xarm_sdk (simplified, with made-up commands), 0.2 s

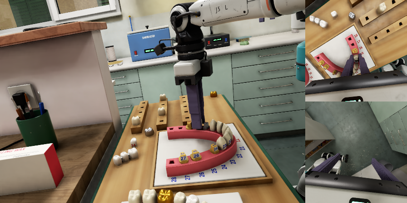R 407 -375 261, 0 0 -100, 0 -100 0, 128. L 231 522 70, 0 0 -100, 36 -93 0, 20. Base. Camera -113 957 322, 72 -62 -31, -68 -72 -16
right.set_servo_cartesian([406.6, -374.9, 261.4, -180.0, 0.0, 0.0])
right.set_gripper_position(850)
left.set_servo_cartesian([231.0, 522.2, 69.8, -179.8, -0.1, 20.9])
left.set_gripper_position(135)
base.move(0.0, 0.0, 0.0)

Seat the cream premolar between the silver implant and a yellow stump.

right.set_servo_cartesian([406.9, -374.5, 261.4, -180.0, 0.0, 0.0])
left.set_servo_cartesian([231.0, 522.2, 58.8, -179.8, -0.1, 20.9])
left.set_gripper_position(63)
